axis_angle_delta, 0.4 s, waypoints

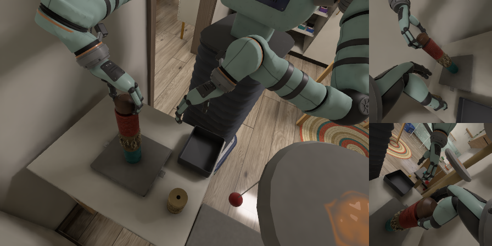R 573 -56 309, 0 0 -100, -22 98 0, 47, tips 12 9 105, 18 69 106, 3 69 106. L 453 69 273, 0 0 -100, -91 41 0, 70, tips 13 2 105, 18 -81 105, 4 -80 105. Base. Camera 766 217 672, -54 -28 -79, -62 77 15

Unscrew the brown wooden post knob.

right position: 0.0 -0.1 -0.1; rotation: 0.01 -0.02 -1.00 23.3; gripper: 5.5; thumb: 0.1 -0.5 0.0; index: 0.0 0.5 0.0; middle: 0.0 0.5 0.0
left position: 0.0 0.0 0.0; gripper: 7.0; thumb: 0.0 0.0 -0.1; index: 0.0 0.0 -0.1; middle: 0.0 0.0 -0.1
base: 0.0 0.0 0.0
